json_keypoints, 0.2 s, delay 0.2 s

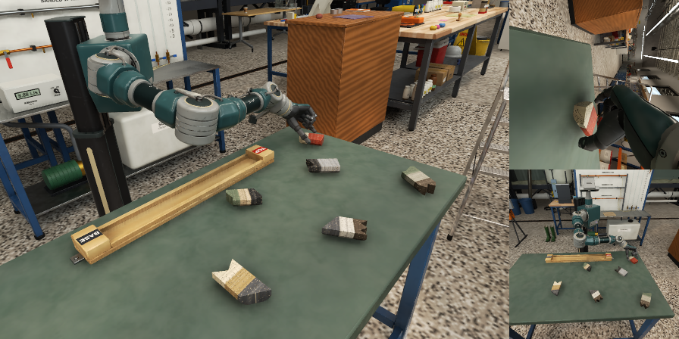R 655 -58 30, 62 -25 -74, 37 93 -1, 54, tips 15 0 124, 15 93 125, 6 44 74, -10 40 66, -21 39 60. Base. Camera 454 -1128 504, 1 87 -49, 100 -2 -3
{"arm": {"points": [580.4, -27.1, 118.5, 641.3, -91.8, 29.9, 668.7, -23.4, 29.3], "thumb": [15.4, -0.1, 124.2], "index": [15.3, 93.5, 125.1], "middle": [6.0, 43.7, 74.4], "ring": [-10.0, 39.8, 66.2], "little": [-21.0, 39.2, 60.0]}, "base": [0.0, 0.0, 0.000]}

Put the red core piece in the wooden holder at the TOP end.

{"arm": {"points": [580.5, -26.6, 116.7, 642.6, -88.8, 28.1, 667.9, -25.4, 27.7], "thumb": [15.4, 5.9, 124.2], "index": [15.4, 86.5, 125.1], "middle": [6.0, 43.7, 74.3], "ring": [-10.0, 39.8, 66.0], "little": [-21.6, 39.3, 60.6]}, "base": [0.1, 0.0, 0.000]}
